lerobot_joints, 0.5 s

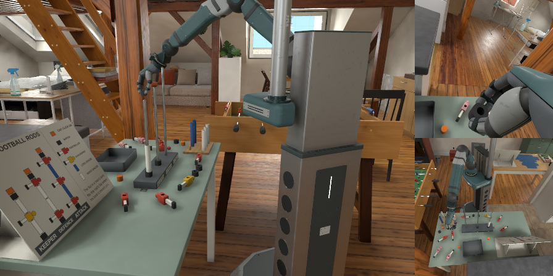R joints -45 39 87 14 25, 521 506 310, -11 25 -96, 90 43 1, 19, tips 15 29 124, 21 64 125, 4 63 126. Torso joints 696. Base. Camera -910 760 504, 89 -36 -28, -37 -93 0
{"j1.pos": -45.3, "j2.pos": 38.6, "j3.pos": 87.0, "j4.pos": 14.1, "j5.pos": 25.1, "grip.pos": 20, "thumb_x.pos": 14.8, "thumb_y.pos": 29.2, "thumb_z.pos": 124.4, "index_x.pos": 20.8, "index_y.pos": 64.3, "index_z.pos": 125.3, "middle_x.pos": 3.9, "middle_y.pos": 62.9, "middle_z.pos": 125.6, "t1.pos": 696.3, "forward.pos": 0.0, "left.pos": 0.0, "turn_left.pos": 0.0}

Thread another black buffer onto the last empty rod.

{"j1.pos": -47.4, "j2.pos": 22.1, "j3.pos": 94.9, "j4.pos": 23.3, "j5.pos": 25.4, "grip.pos": 5, "thumb_x.pos": 15.9, "thumb_y.pos": 44.4, "thumb_z.pos": 120.1, "index_x.pos": 20.3, "index_y.pos": 55.0, "index_z.pos": 122.5, "middle_x.pos": 4.2, "middle_y.pos": 57.7, "middle_z.pos": 123.6, "t1.pos": 696.3, "forward.pos": 0.0, "left.pos": 0.0, "turn_left.pos": 0.0}
